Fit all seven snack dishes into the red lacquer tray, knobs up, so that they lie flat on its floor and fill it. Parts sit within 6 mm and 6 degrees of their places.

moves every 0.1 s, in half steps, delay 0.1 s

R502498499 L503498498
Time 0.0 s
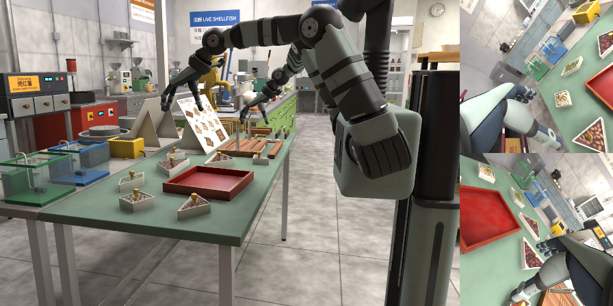C514 R523553597500600500401500517080t513490603i518589604m503590605r489590602e559481538 L465529496500600499599500484080t513510603i518411604m503411605r489410602e548480448

Rm500499500
Ri498500500m500484499r500491501
Ri496500500m500463488r500464495
Ri496500500m501453468r502446473 L500500497
R502498496i497500500m502465463r502457456
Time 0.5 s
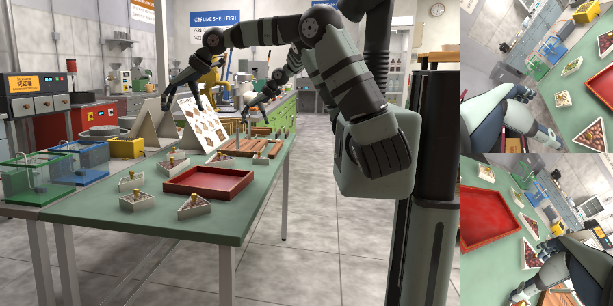C514 R523553597500600500401500517073t513490603i515589604m503562599r489565601e559481538 L465529496500600499599500484080t513510603i518411604m503411605r489410602e548480448

Rr502481461
Rr501497479
Rm500499494
Rm500500496r500500497
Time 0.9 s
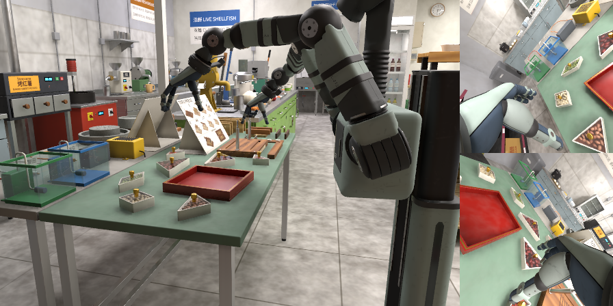C514 R523553596500600500401500517060t513489603i513589604m505537566r492534558e559481537 L465529496500600499599500484080t513510603i518411604m503411605r489410602e548480448

R502502503t500503501i500497501m500500497 L504500492
R504508512t500507501i500493501 L503500482
R510520528500502500500t500510501i500491501 L501500463
R513532546500506500500t500511500i500490500 L498504443
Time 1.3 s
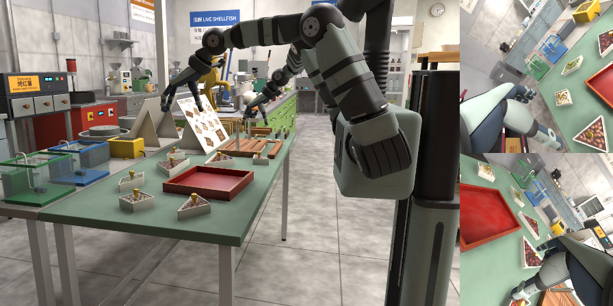C514 R523555599500600500401500517053t513494604i513583605m505537563r492534555e558481539 L465529494500600499599500484080t513510603i518411604m503411605r489410602e548479447

R516544562501510502500t500511500i500490500 L500506423
R517552573501512502500t500511500i500490500 L500508408
R518558577500514500500t500511500i500489500 L499508399500498500500
R518564577500514500500t500505500i500494500 L499508396500496500500
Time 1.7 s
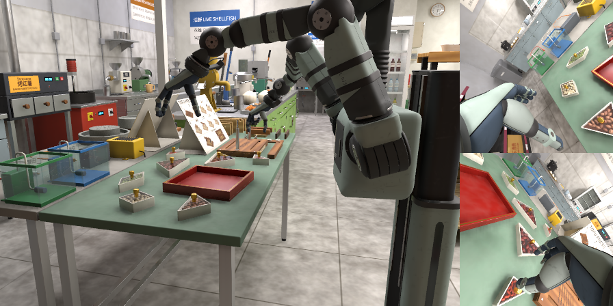C514 R527565613500600500403500524033t513508605i513571605m505536563r491534555e557484553 L464531477500600499599500485080t513510603i518411604m503411605r489410602e550476436

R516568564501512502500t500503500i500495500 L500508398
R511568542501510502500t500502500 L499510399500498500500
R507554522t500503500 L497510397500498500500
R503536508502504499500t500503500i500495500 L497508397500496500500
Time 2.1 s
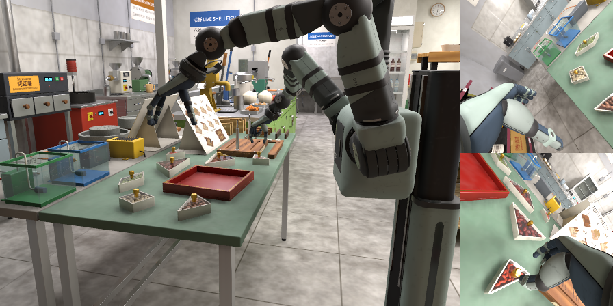C514 R530580626500600499405500532025t513513605i513564605m505536563r491534555e556492568 L464533455500600500599500487080t513510603i518411604m503411605r489410602e553476421

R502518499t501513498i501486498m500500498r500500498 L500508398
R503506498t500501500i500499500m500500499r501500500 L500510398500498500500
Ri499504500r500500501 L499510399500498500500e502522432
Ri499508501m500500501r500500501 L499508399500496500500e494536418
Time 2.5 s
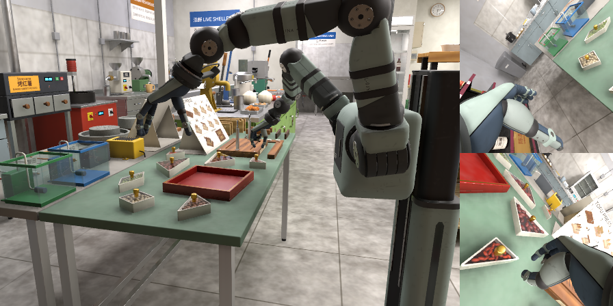C514 R530584626500600500406500533015t513519604i513558605m505536561r492534555e554495571 L464535433500600500599500489080t513510603i518411604m503411605r489410602e556477409

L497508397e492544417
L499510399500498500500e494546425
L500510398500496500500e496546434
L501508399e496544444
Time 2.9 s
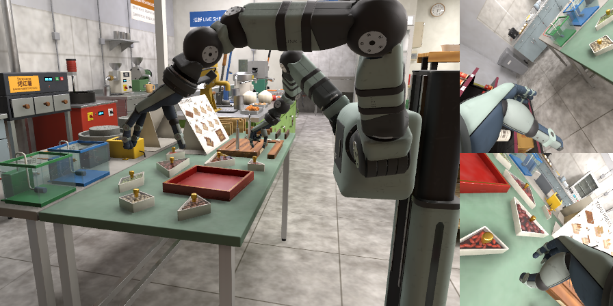C514 R530584626500600500406500533022t513515605i513564605m505536562r492534555e554495571 L463538411500600500600500491080t513510603i518411604m503411605r489410602e555486391

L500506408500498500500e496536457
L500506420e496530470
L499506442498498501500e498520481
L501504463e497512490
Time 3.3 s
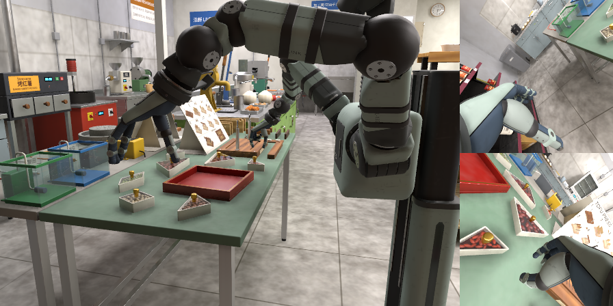C514 R530584626500600500406500534022t513515605i513564605m505536562r492534555e554495571 L463539392500600501600500492080t513510603i518411604m503411605r489410602e555494381

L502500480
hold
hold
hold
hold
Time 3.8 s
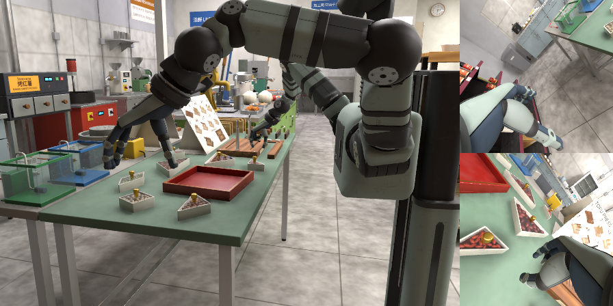C514 R530584626500600500406500534022t513515605i513564605m505536562r492534555e554495571 L463540388500600500600500493080t513510603i518411604m503411605r489410602e555496379

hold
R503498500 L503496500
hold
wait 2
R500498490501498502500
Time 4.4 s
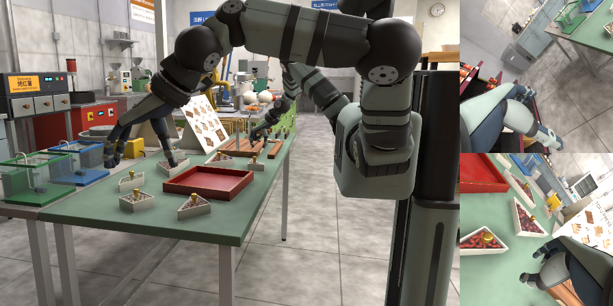C514 R530584626500600500406500533022t513515605i513564605m505536562r492534555e554495571 L463539389500600500600500493080t513510603i518411604m503411605r489410602e555496379

R497500480501494502500e488502489
R492500468500486500500
R491500456500478500500
R488498446500472500500
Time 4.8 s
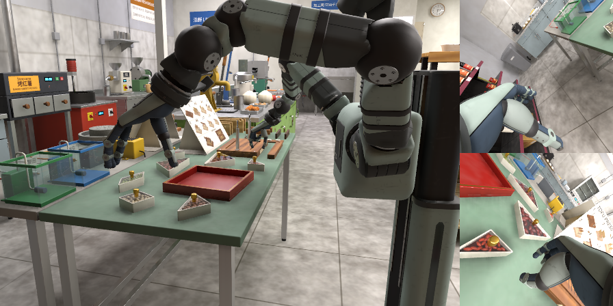C514 R529584622500600501404500529022t513515605i513564605m505536562r492534555e553495569 L463539389500600500600500493080t513510603i518411604m503411605r489410602e555496379

R487498442500468500500
R488500443498468501500
R490500452498476501500
R491500463500484500500
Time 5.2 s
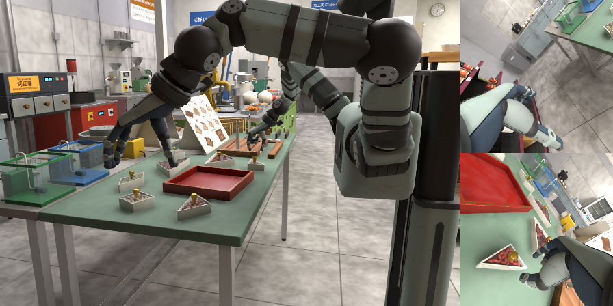C514 R526584610499600501400499507022t513515605i513564605m505536562r492534555e552493565 L463539388500600500600500493080t513510603i518411604m503411605r489410602e555496379

R494500474499492498500
R500500487
hold
hold
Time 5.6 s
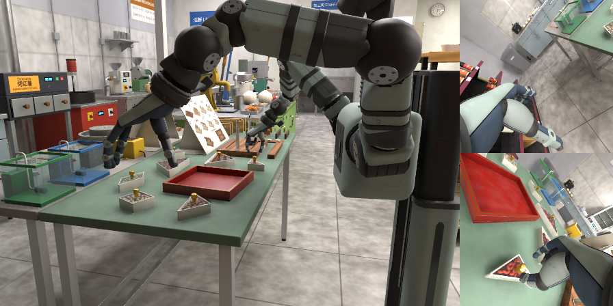C514 R524584604500600500400500499022t513515605i513564605m505536562r492534555e551493562 L463539388500600500600500493080t513510603i518411604m503411605r489410602e555496379

hold
hold
R500506500
R498516501t500503500i500498500
